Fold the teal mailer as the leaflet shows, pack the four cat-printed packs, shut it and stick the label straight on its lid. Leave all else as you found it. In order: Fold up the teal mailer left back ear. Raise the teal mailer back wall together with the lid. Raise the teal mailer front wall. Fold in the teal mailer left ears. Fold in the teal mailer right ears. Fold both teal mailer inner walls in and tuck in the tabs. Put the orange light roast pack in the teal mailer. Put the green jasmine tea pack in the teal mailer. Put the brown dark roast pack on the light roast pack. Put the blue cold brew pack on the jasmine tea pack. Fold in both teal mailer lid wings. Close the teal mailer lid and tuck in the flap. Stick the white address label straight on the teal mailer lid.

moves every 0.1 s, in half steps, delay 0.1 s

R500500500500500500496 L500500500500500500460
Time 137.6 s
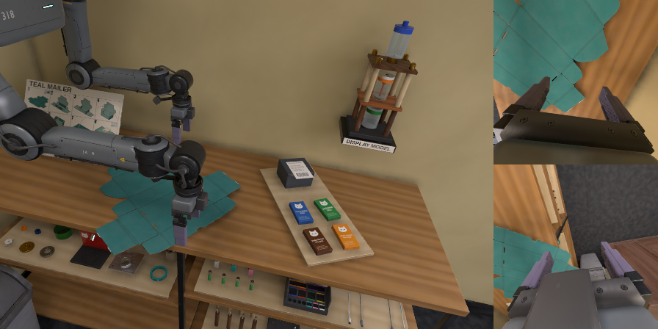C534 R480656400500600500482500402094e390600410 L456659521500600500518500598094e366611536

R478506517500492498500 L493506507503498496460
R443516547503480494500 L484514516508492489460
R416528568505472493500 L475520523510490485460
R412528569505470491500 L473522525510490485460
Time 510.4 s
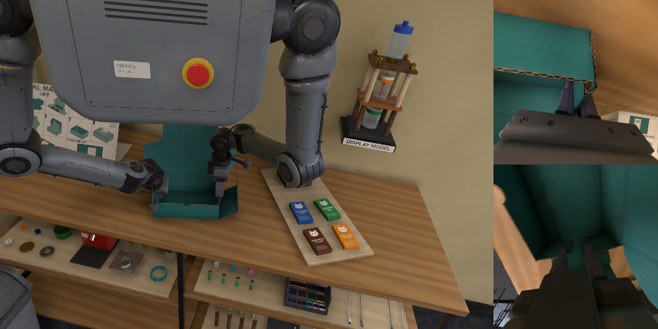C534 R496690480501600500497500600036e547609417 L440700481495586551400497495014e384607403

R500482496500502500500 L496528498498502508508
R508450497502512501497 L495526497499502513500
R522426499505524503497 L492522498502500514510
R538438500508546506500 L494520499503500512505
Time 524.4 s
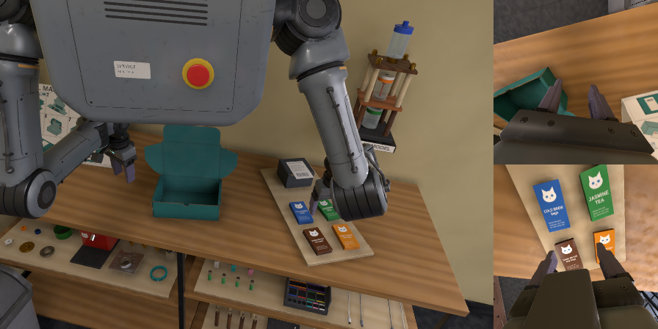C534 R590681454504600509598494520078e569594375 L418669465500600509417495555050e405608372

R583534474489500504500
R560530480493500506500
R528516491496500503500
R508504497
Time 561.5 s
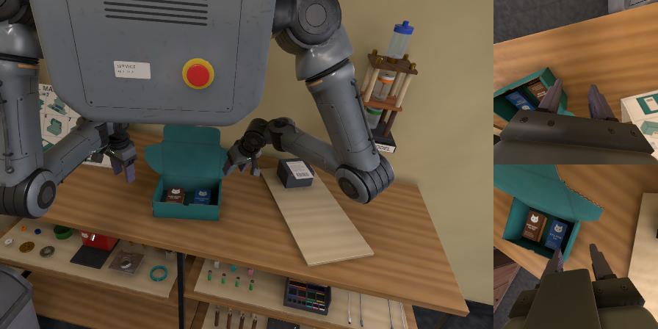C534 R506663478472590534584506554053e576596392 L418669465500600509416495555050e405608372

R563474503518454508500 L546450539484554488500e505518588
R566472515519446511500 L558438551480572482500e521518607
R550476530514444513500 L553438562484574477500e541512607
R534480546509442513500 L528454568491562481500
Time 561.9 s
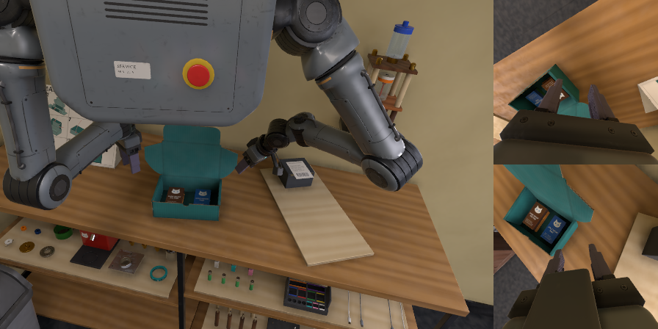C534 R517658479458584534565502576050e590586395 L424661472508600498438506578050e408610385

R522484557507442514500 L512470569495554482500
R512486563501444516500e492508611 L503478574501548483500
R506488567500448515500 L498486574506542483500
R499492555495454515500e476496628 L494492561509532486500
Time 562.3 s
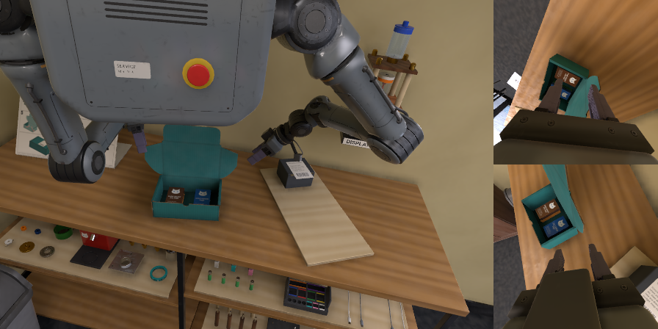C534 R523654491438577515526502597050e594583415 L428653488520597489478515596050e418610404

R500494542489462515500e477480624 L496492547511522490500
R503494526489478508500e483480583 L499496526510512493500
L500500509505504498500
hold
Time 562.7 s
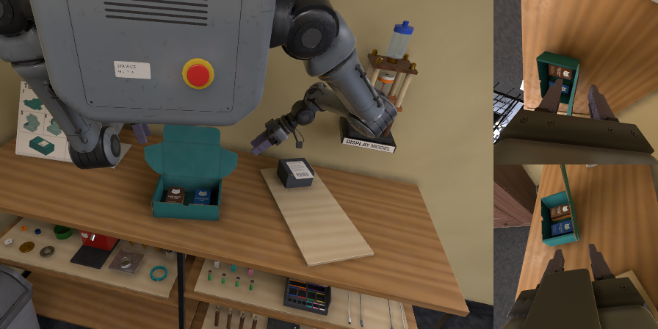C534 R523653501429570492498509600050e589580439 L428651498526596491497510599050e424607414

hold
hold
hold
R481520498503502499474e500500500 L501508498500498500494
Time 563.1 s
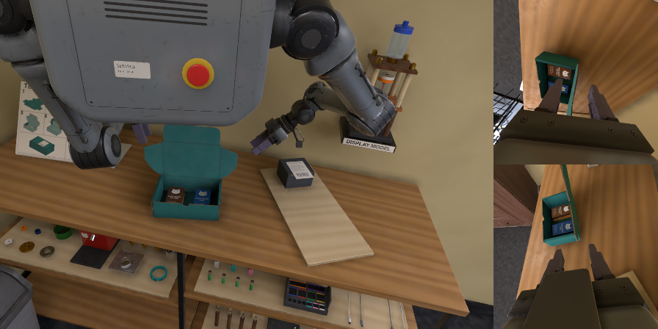C534 R523653501429570491498510599050e589580440 L428651498526596492497509600050e424607414

R465536495504504500500e495506496 L504516497502498501500e494504493
R472526494 L502512496e489504495
L501504498e489502499
L502500501500500500480e489500504
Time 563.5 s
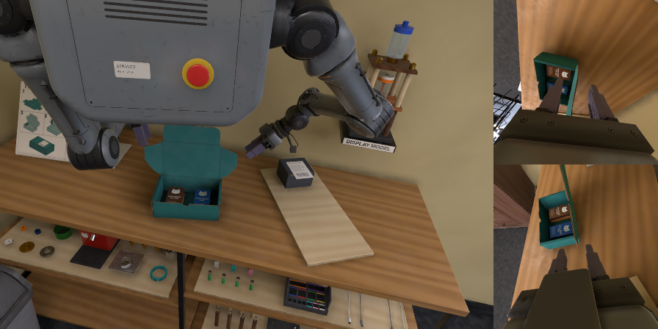C534 R518658500429570494499508600024e588581439 L428654498526596493496508600044e422608413

R487514499 L503508499e495500502
R467534496 L504516497e504500497
R453544496 L506520496e506500496
R454544499 L507522499e505500498
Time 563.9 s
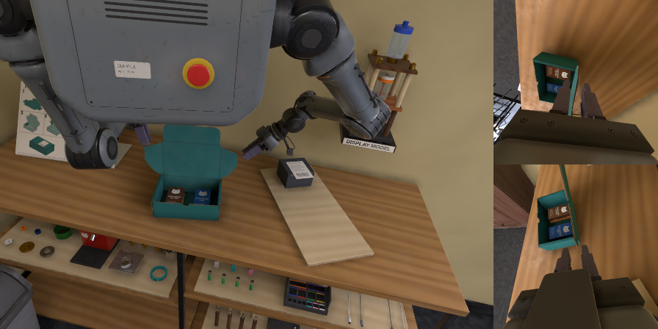C534 R515661499429570494499508600024e586583440 L429655498526596493497508600024e422608413

R463538498 L507524499e507500499
R472528498500500500476 L508528497500498500476e507498499
R485516500 L505520498e506498501
Le503500499
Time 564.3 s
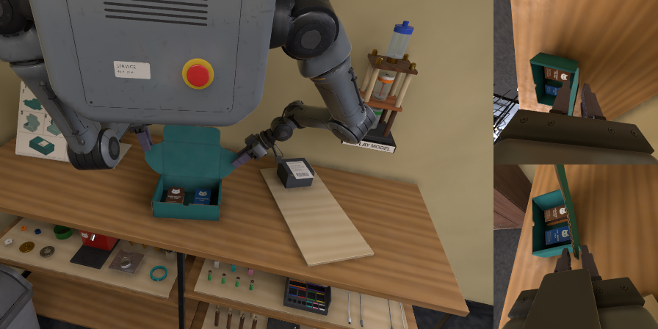C534 R506670499429570494499508600024e579588442 L430661497526596493496508600024e423608413

hold
L500500500
hold
hold
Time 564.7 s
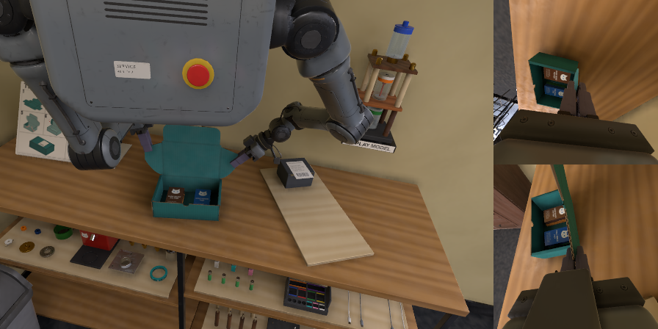C534 R506670499429570494499508600006e579589442 L430662497526596493496508600003e424608413

R500500496501510498500 L500500496500490500500
R499500488501524498500 L501500489502476501500
R499500479502540496500 L505500480501462503500
R495500478502552496500 L507500477501450503500
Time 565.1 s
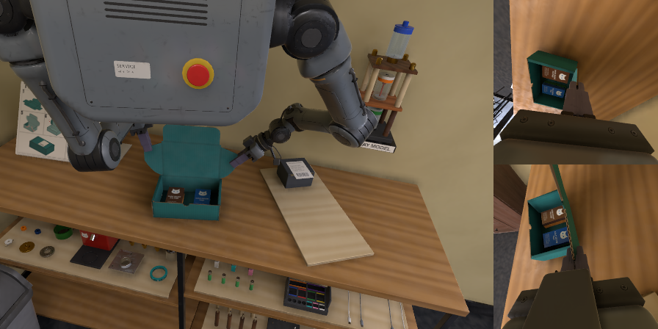C534 R506670498430571500508508599006e581589436 L430662496526597497487507599002e424608410

R491500476502558496500 L510500474501440503500
R488500474504564497500 L514500474501436503500
R482500476504566497500 L516500474501434503500
R479500479504566497500 L520500476501434503500e497502472
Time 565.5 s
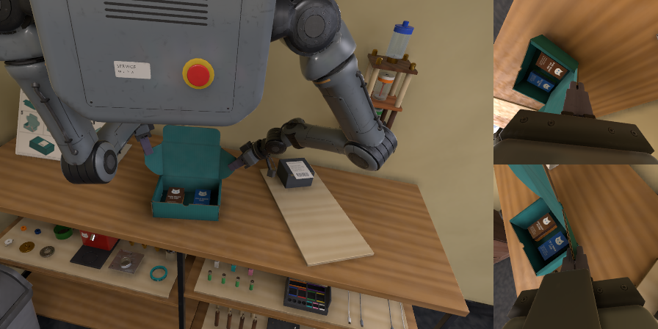C534 R505670493438573530549505587006e585592413 L432661491522597509447504584002e425609400

R477500483504566497500 L522500481501434503500e500500482
R474500484504566497500 L525500483501434503500e504498486
R474500486504566497500 L525500485502436501500e497500492
R474500490503564499500 L527500489502438501500e483504499
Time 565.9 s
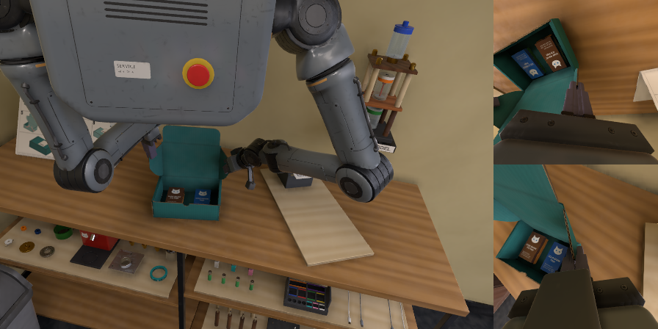C534 R500670488467573560588502547006e568599387 L437661486510597520409501542002e424610394

R475500493501558498500 L523500493502444501500e472504509
R478500494502550496500 L521500497500450500500e471504520
R481504493507536499500 L516504494507462499500e494502489
R486508491515524500500 L512508488516476499500e529496438
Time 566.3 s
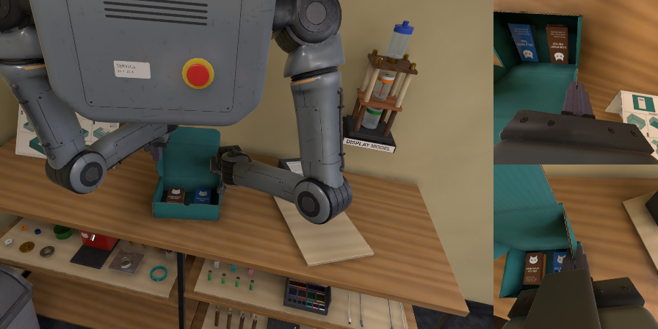C534 R496670486492573568599501511006e550604381 L441661485501597523400500505002e419610397

R495514482527514499500 L510514474527488499500e545484384
R498518477538504500500 L503522464538496500500
R498524475544500501500 L499528460546500501500
R498530475550500501500 L499534460550500501500
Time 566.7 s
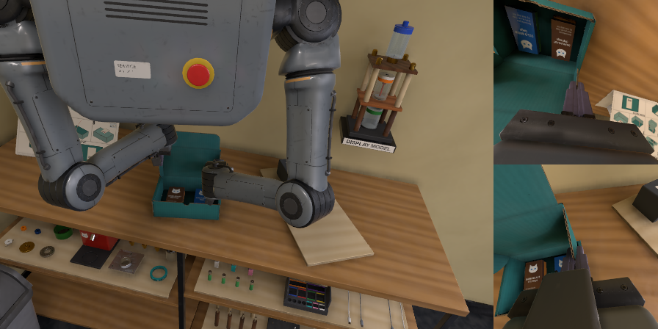C534 R495673483500557582600501499006e543604377 L443664480497591542400500493002e426607375

R498528481551500499500 L499536464551500499500
R498526486547500500500 L501534470545502499500
R498518490532500502500 L503526479531502499500
R497508496515500500500 L502512490515502500500
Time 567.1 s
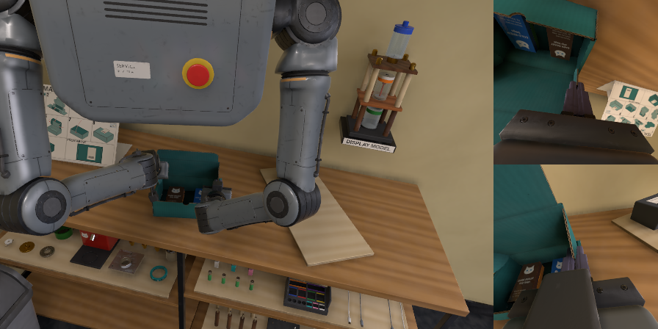C534 R495679478500524597600502500006e534606380 L443672472496569572400501493002e419601355

hold
hold
hold
L502500501501500498512
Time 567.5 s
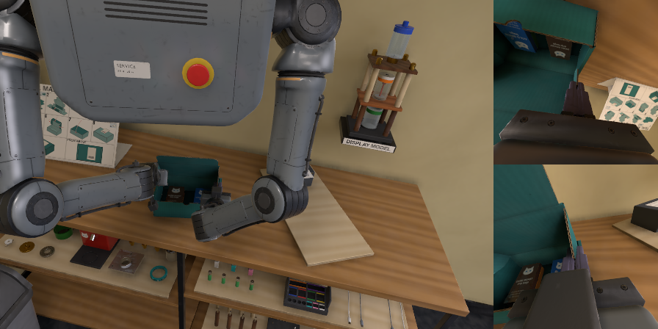C534 R494680478499517599600502500006e530606381 L443673471496564576400501494002e417600354

hold
L502500501500502500500
hold
hold
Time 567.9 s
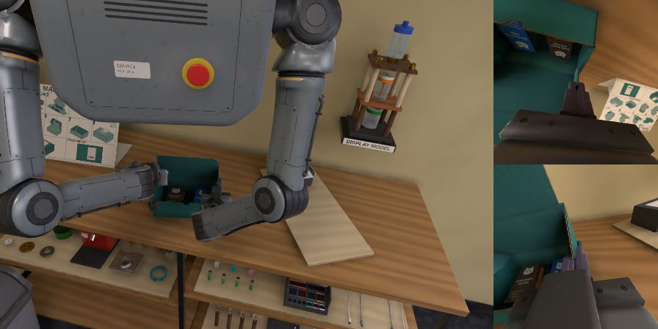C534 R494680478500517598600502500006e530606381 L443673471497565576400502494012e417600354

hold
L500494491
L499482478
R501500498 L498460462496506503526
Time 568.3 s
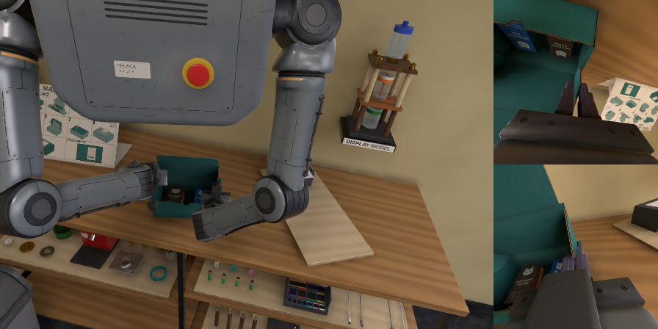C534 R494680478499517598600502500006e531606381 L443672470497564576400502494014e417600353

L493434448491518509500
L486418449483534512500
L482410463474550514500
L495408487468558516540
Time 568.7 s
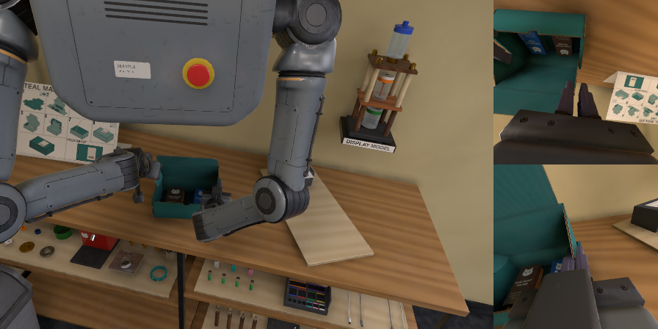C534 R495680478499517599600502500006e531606381 L442657459507572569401496514016e409593343

L520412509470560517540
L538418522472560518530
L543426527475556517500
L544434529479552517500e474558645
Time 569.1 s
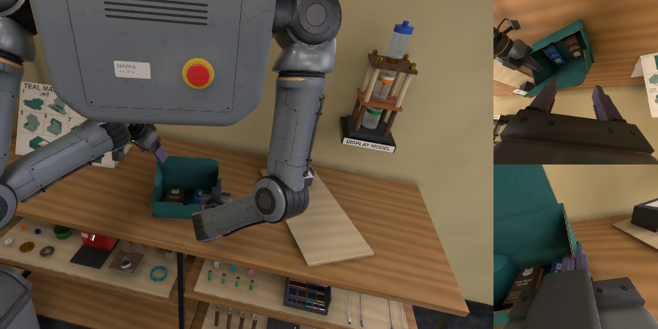C534 R494680478499517599600502500006e531606381 L447638461522587545418492557068e398599353

L548452538480554519500e527546636
L557472549480556524500e573538633
L567502560481558526500e586524633
L564528565481558531500
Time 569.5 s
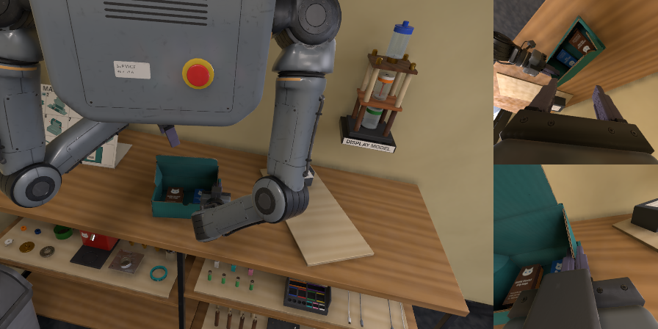C534 R494680478499517599600502500006e531606381 L458630470521595521450492586068e401610383

L566536566483558532500
L563540558484554530500
L552558520488538521500
L540570481492520512500
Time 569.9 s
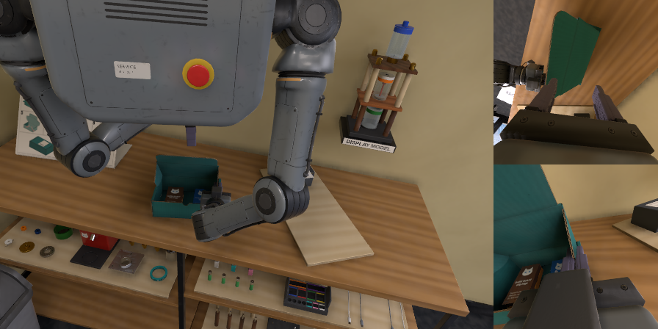C534 R494680478499517599600502500006e531606381 L472638483503600503491497600068e417609410

L521562459496508505500
L506544463
L500536471
L499540478
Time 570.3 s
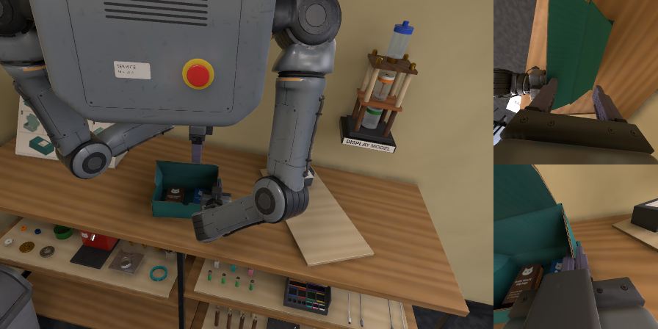C534 R494680478499517599600502500006e531606381 L476650476500600500497500600068e418609409

L500544487
L498544495
L497540501
L497538505
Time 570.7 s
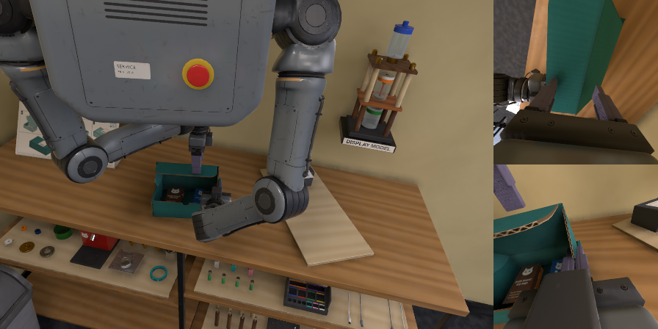C534 R494680478499517599600502500006e531606381 L476659473500600499497501600068e417610406

L499538513
L497534516502500501497
L498528514500500500500
L498524508498498499500
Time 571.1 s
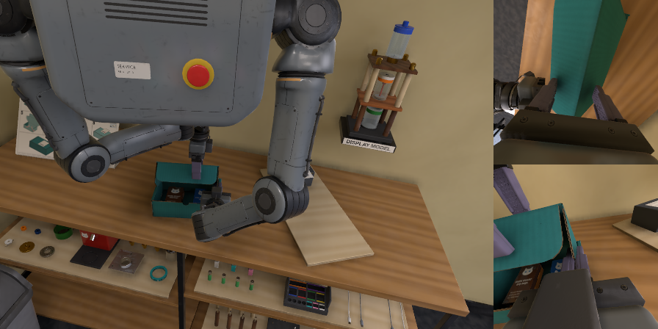C534 R494680478499517599600502500006e531606381 L476666476500600499498501600068e419610406

L498516504
L497508501
hold
hold
hold
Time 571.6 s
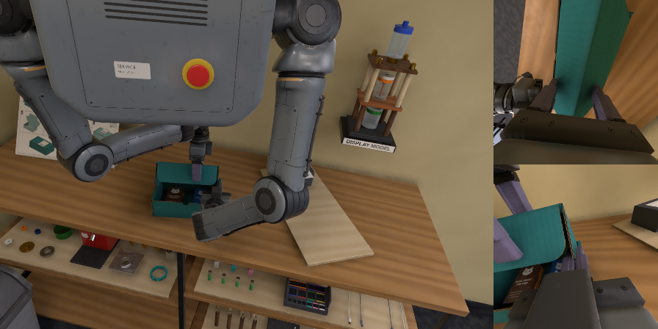C534 R494680478499517598600502500006e531606381 L476668476500600497497503600065e420609407

hold
R500500500500500500510 L497502505
R500498496500500500508 L497502507503500499497
R500494476 L497502507
R499492451 L497502505506498501500
R500490429 L497502505509498500500
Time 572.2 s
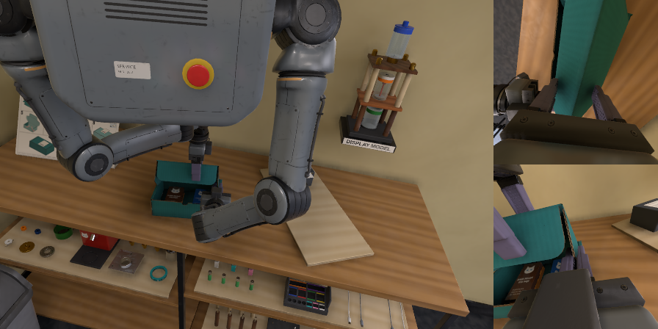C534 R494679475499517598600502500014e531606380 L476668477500600498498502600064e420609407

R505486427 L497504505513498500490
R536488455 L498510504526498501488
R564490486500500500500 L500516500537500502490
R565490502492498494500e570486491 L502522496546500501500
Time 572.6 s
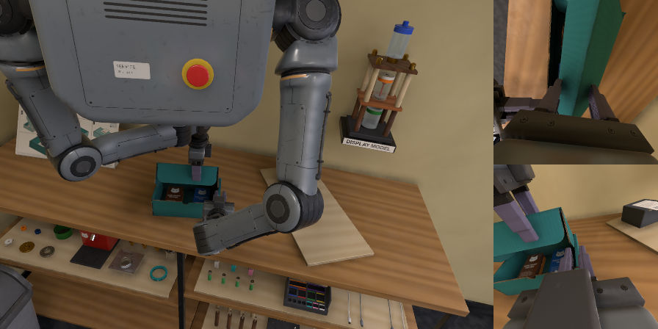C534 R500677463499518598600502500014e535602371 L476670478499599514497486599046e414610407

R546488506483496490500e576484493 L500526491548500500497e420484553
R533486509475494486500 L499530488549500499500e448478564
R530486507468490483500 L498534486548500500500e480476570
R529484509463488480500 L497534488544500501500
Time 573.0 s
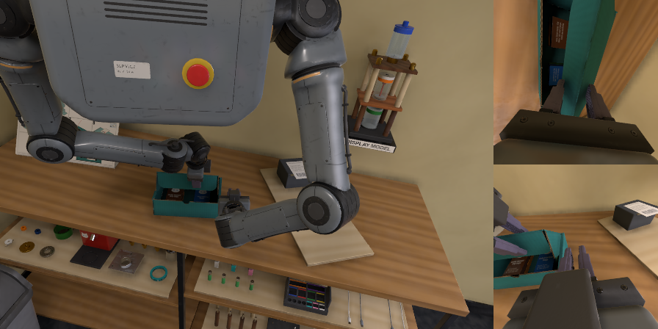C534 R510674464498532595600494504014e552598369 L476675475499588548497452588042e398607418

R526482510461486480500 L498532490537500502503
R522482510461484480500 L498528490529500500500
R523482513461484480500 L500524491522500501505
R523480513461484480500 L500518491499500502500
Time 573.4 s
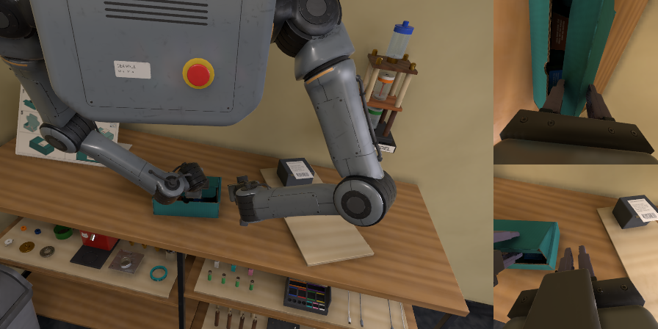C534 R515670466495559581596481520014e568592370 L476682473498572569498431572042e402604427

R523480513461482480500 L501508489471500500512
R523480513458480481500 L500498491457500498500
R523480513458480481500 L500494491454500499511
R520484509470486484500 L500496487456500499500
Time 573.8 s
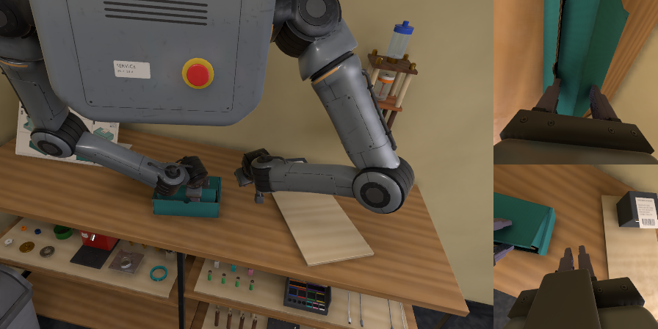C534 R520665469496581558588476540014e579589377 L476683471498585553497447584061e399606422

R510494502 L500498482461500499510
R502500496496500498500 L500500482465500499500
R501502498 L501502483470500499504
L500510482474500499500
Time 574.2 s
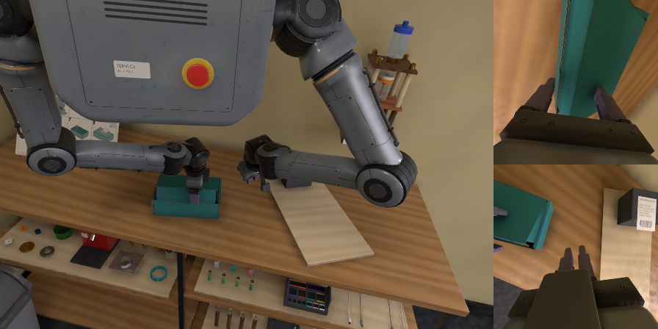C534 R522664470499587550585475546014e582588382 L476682468499596527497473596080e401609409

L500514485478500499500
L500516487484500501500
L501518489488500501500
L501518494491500500500
